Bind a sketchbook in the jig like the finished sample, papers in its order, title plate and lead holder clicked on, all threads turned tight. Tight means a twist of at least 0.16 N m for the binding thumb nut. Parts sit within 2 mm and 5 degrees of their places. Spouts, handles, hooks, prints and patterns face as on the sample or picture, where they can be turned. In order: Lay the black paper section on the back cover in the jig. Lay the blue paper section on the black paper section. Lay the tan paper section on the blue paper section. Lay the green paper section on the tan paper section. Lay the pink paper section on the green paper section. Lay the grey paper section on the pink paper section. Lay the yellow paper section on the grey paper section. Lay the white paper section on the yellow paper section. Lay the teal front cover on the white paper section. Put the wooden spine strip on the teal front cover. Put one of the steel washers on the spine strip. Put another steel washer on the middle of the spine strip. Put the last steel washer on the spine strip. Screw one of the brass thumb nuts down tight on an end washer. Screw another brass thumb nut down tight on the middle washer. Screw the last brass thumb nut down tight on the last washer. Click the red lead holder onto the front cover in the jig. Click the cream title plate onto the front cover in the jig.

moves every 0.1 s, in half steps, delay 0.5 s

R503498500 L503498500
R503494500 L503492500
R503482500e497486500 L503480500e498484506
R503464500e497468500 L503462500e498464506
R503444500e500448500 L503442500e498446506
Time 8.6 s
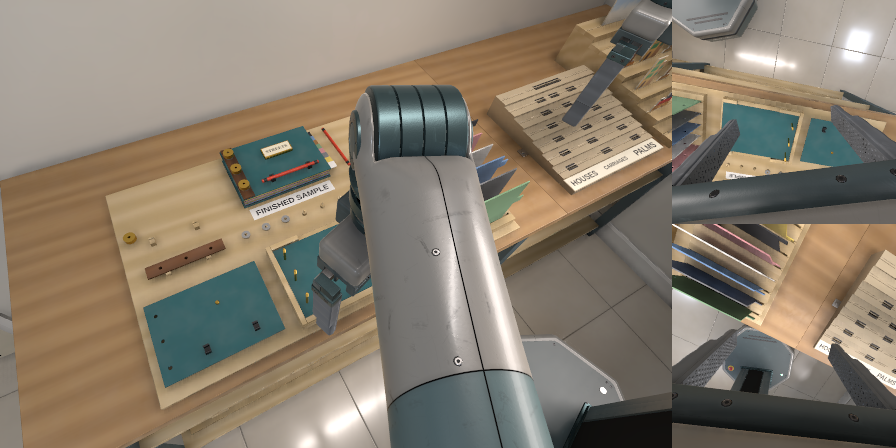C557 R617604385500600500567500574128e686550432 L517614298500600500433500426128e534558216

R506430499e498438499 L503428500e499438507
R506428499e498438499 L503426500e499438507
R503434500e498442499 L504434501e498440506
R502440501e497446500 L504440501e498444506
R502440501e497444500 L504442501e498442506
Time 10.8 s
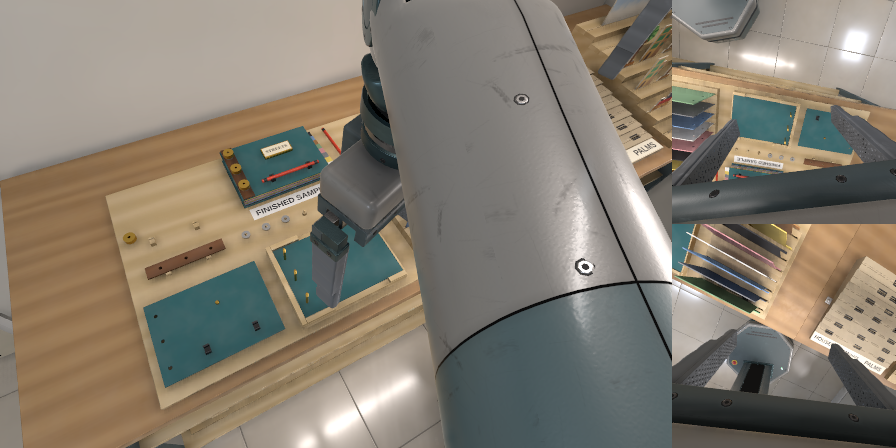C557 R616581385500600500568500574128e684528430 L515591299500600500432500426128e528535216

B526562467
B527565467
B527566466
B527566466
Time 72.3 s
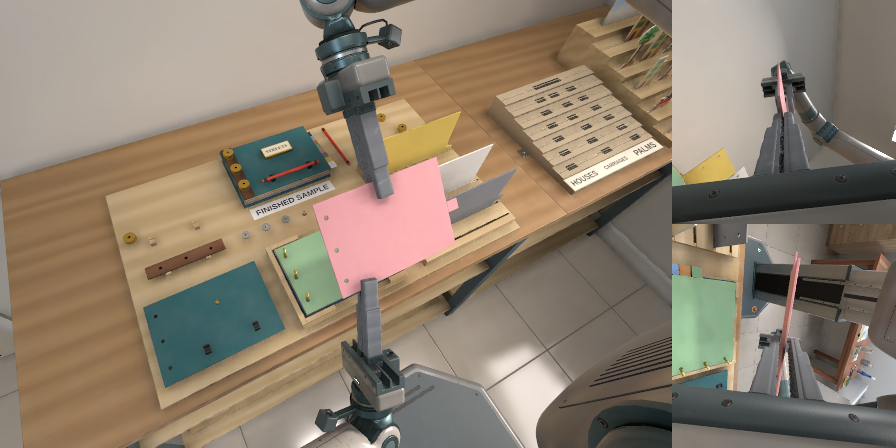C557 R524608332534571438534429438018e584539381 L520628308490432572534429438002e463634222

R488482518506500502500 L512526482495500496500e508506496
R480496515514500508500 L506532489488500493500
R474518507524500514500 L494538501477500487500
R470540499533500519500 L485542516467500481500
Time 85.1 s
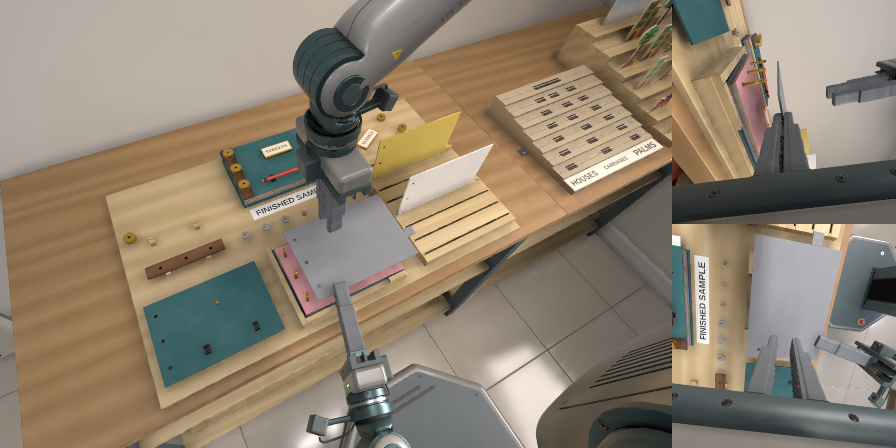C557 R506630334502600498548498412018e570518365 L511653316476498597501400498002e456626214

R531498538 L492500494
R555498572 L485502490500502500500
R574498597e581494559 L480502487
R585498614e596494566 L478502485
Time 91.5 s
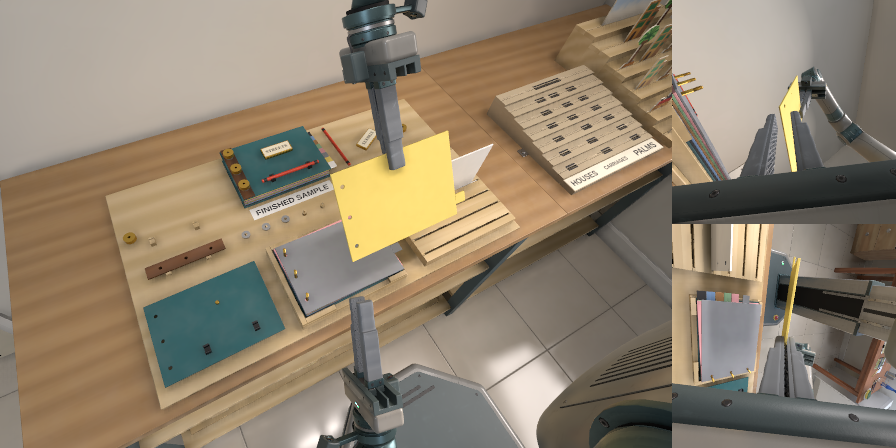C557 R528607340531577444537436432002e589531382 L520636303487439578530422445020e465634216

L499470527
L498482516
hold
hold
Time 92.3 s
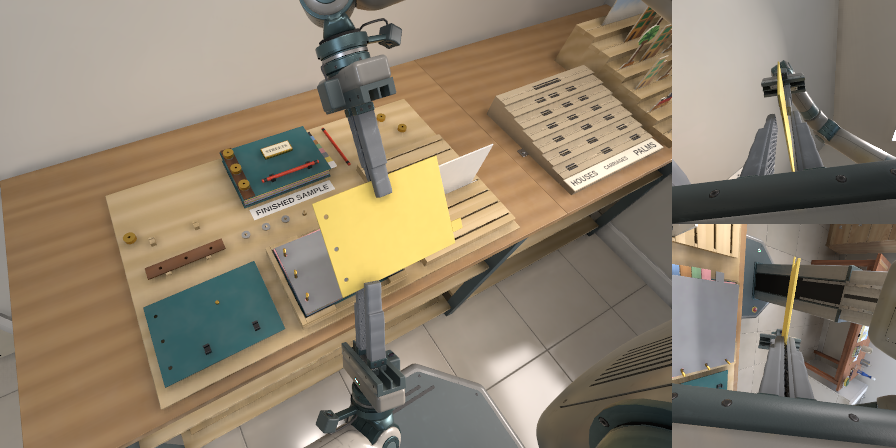C557 R524608333534571438534430438002e583536380 L520628308490432572534429438020e463634222

hold
hold
hold
R504498498500500500516
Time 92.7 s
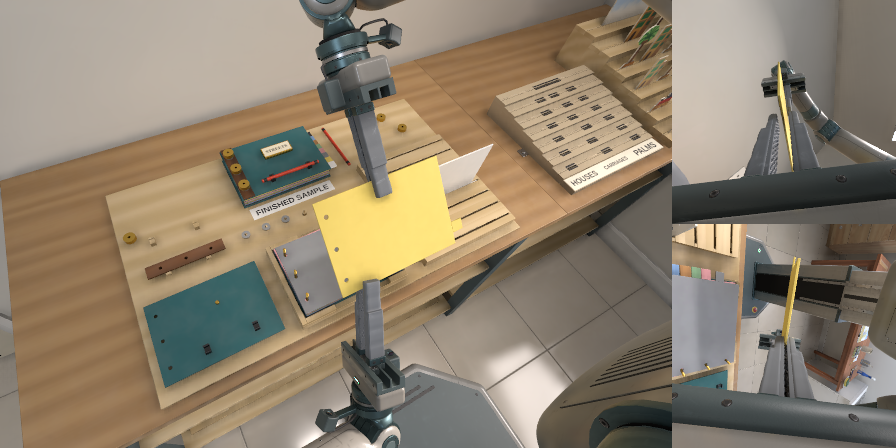C557 R524608333534571438534430438002e583536380 L520628308490432572534429438002e463634222

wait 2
R503498500
R500494503 L505502497
R498488509 L509508489
R493482515502500501500 L511518486498500499500
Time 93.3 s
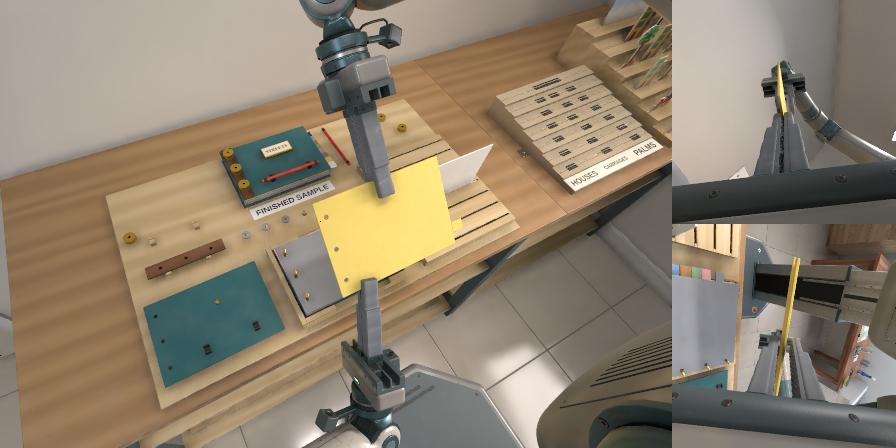C557 R524608332534571438534430438018e583536380 L520628308490432572534429438002e463634222

R488482518505500504500 L512526482496500499500
R480496515514500508500 L506532489487500494500
R475518506524500514500 L496538502477500487500
R470540499533500519500e488462483 L485542516467500481500
R467552494541500522500 L478544524459500478500
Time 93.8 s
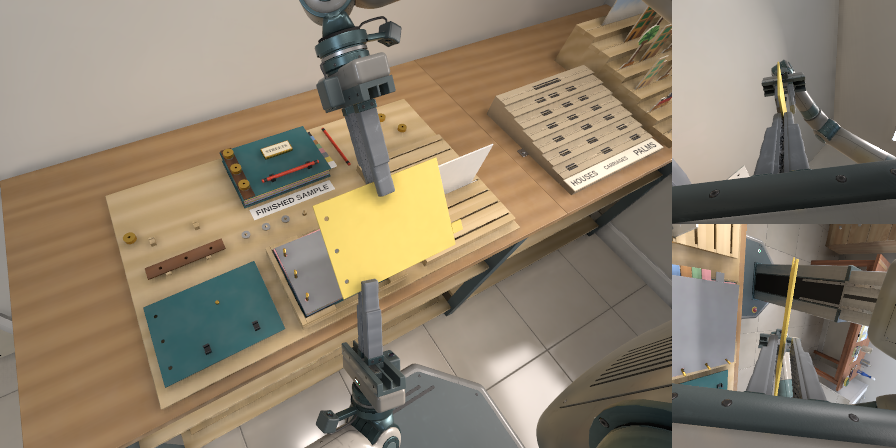C557 R524607334534571438534430438018e583535380 L521629307490432573534429438002e464634221

R465558495544500525500 L474546526456500475500e479480481
R463560496546500526500 L474548526456500475500
R463562496546500526500 L477550525454500474500
R463560496546500526500 L477550525456500475500
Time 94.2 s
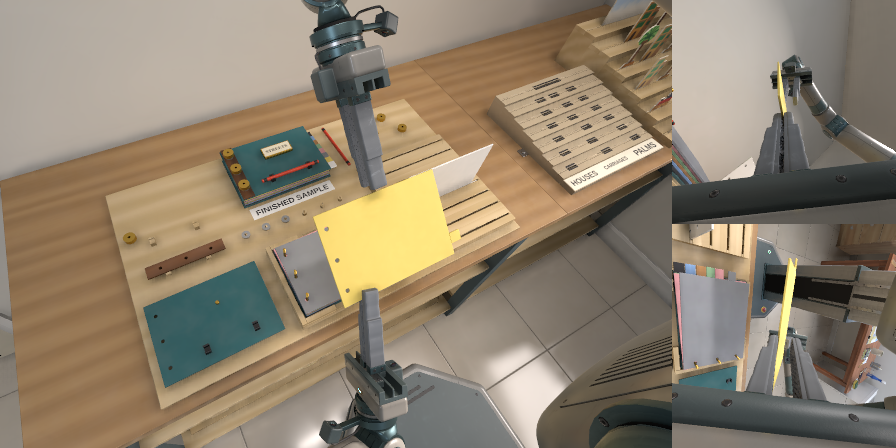C557 R520608335530578445537438431018e582532378 L521634307487440579530422445002e465635218

R463558496546500526500 L477550525454500474500
R461556494544500528500 L477550523454500474500
R465550495541500525500 L479544519457500476500e473472496
R473540496535500523500 L485536516467502481500
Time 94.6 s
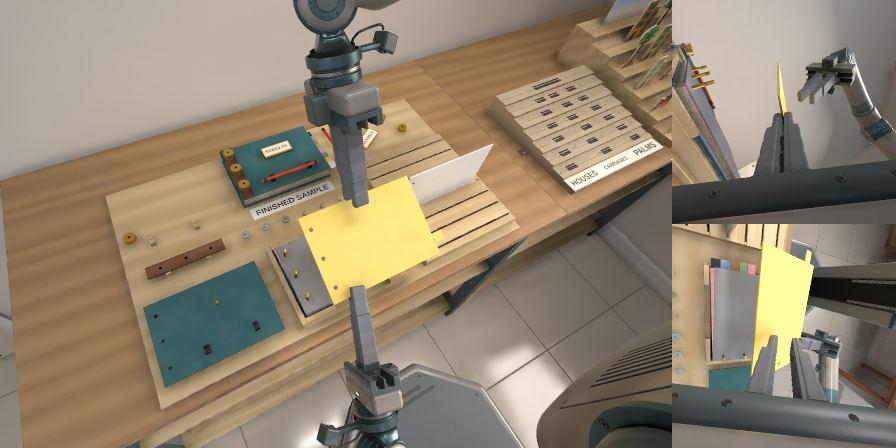C557 R514618335519592466544461419018e579525374 L516642311480462590519408466002e462632215

R481528495526500516500e470476461 L491526511476502486500
hold
L500506503
hold
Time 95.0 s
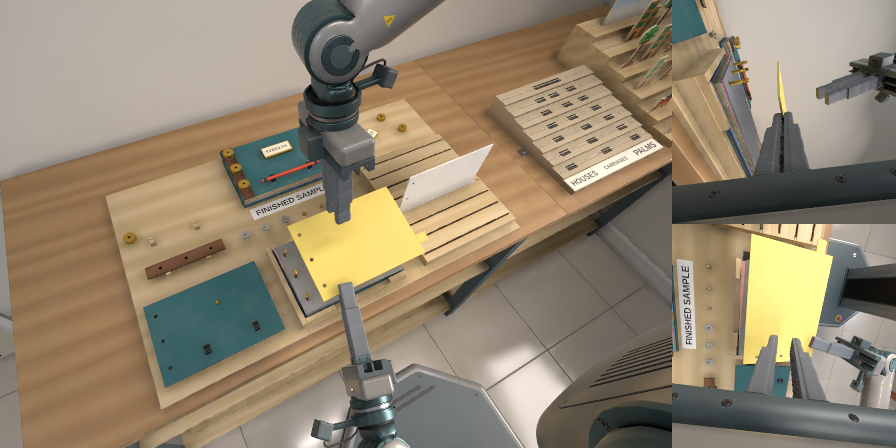C557 R508627334507599489547487413018e573518367 L512650315476488596506401489002e459628213

hold
R503498500
hold
R511498506 L500498497
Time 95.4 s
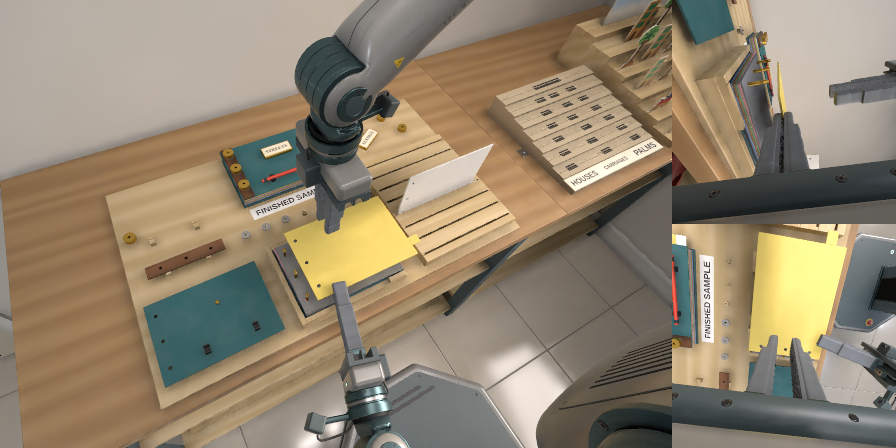C557 R505631334500600500547500412018e569514362 L511653316477500597500400500002e456626213

R526498516 L498500496
R551498536 L491500493
R579498555 L484502488502498501500
R600498570 L480502487
R613500577 L478502485
R619500579e602480558 L483502489
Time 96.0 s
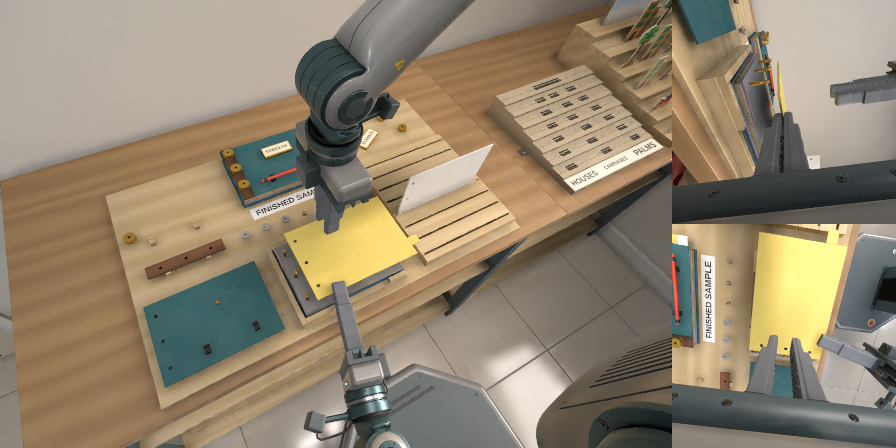C557 R505631334500600500548500412018e570514362 L511653316477500597500400500002e456626213

R620500580e609486559 L489502491
R620498580e624506568 L495504493
R620498580500500500500e640530578 L498506496
R622500582e648542577 L501508498
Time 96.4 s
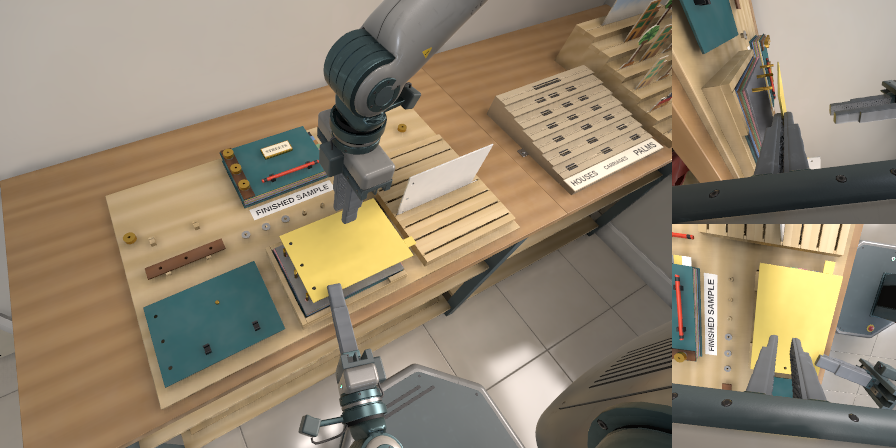C557 R516631342500600500548500412018e581511370 L508654315476500597500400500002e455624211

R620500583e656552571 L503510500
R620500583e656552558 L503512500
R620500580e661558549 L501510498
R608500573e649556537 L501506498
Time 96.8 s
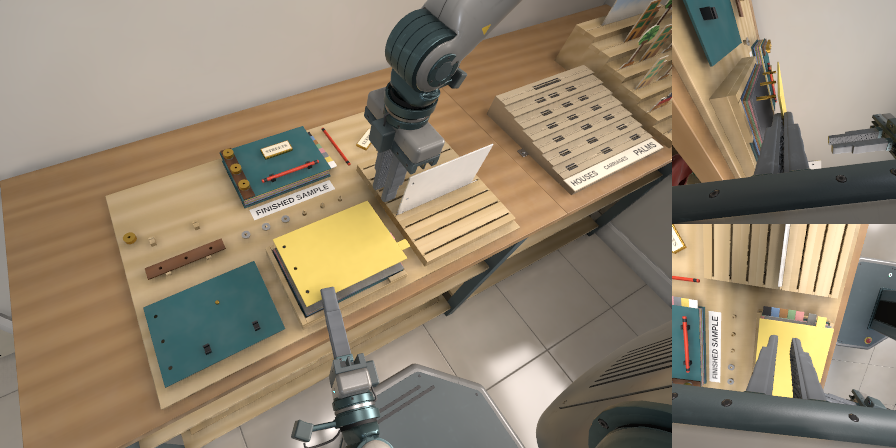C557 R534631354500600500548500412018e599511380 L506655314476500597500400500002e454623210

R592500561
R566500542
R538500523
hold
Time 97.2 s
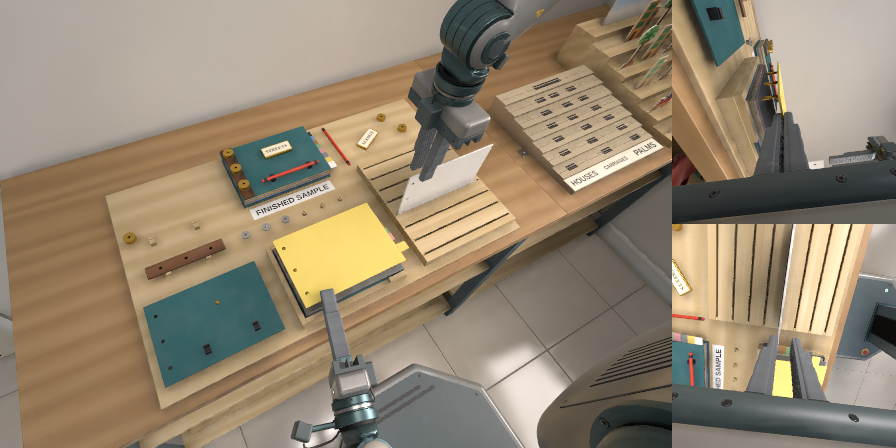C557 R552631367499600500548500412018e624518389 L506656314476500597500400500002e454623210

hold
hold
R503498500
hold
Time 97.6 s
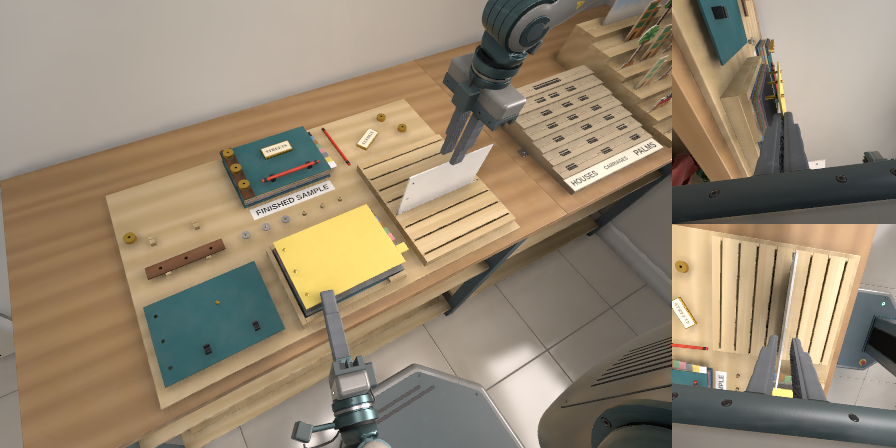C557 R566631376499600500548500412018e640523392 L506657314476500597500400500002e454623210

R503506500 L501500498497500500500
R501520498 L501502498492500497500
R501540498 L501504498489498494500
R501556498 L502504501486498492500
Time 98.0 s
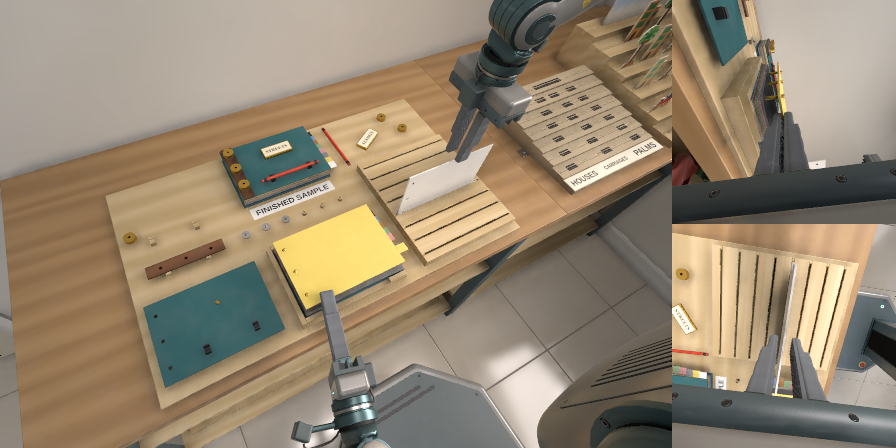C557 R567631377500600500548500412018e640523392 L506657314476500597500400500002e454623210

R501558498e490552513 L502504501488498493500
R501544498e498550512
R501524498e505544509 L501500498497500498510
L501498498498500499506
hold
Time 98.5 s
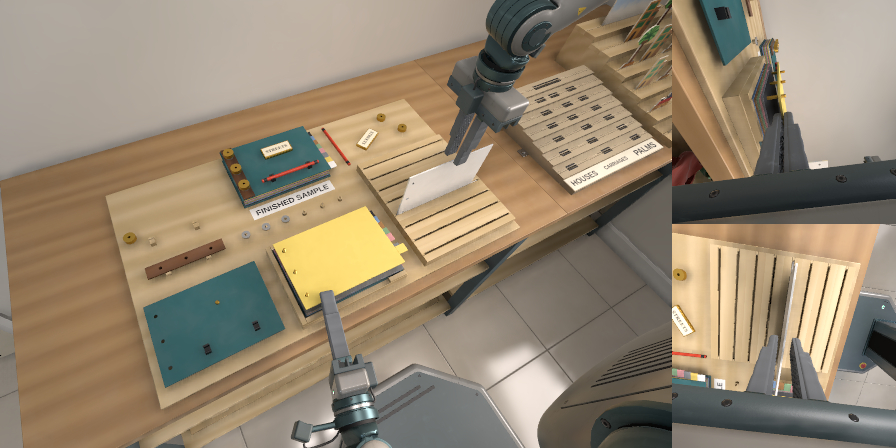C557 R567636377500600500548500412018e639526393 L506658314476505597498400505002e454623210

hold
hold
hold
R503498500500500500482
